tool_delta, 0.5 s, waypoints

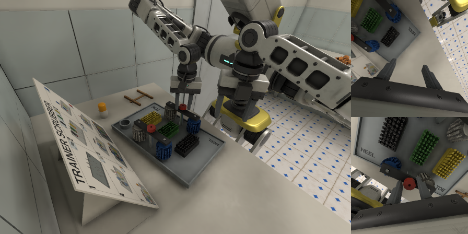R 59 395 580, 0 100 0, -100 0 -2, 38. L 180 289 396, 0 100 0, 99 0 -17, 68. Base. Camera 511, 4 61 79, 100 -7 0

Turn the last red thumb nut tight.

R500500500500500370500 L500500500 B500500500
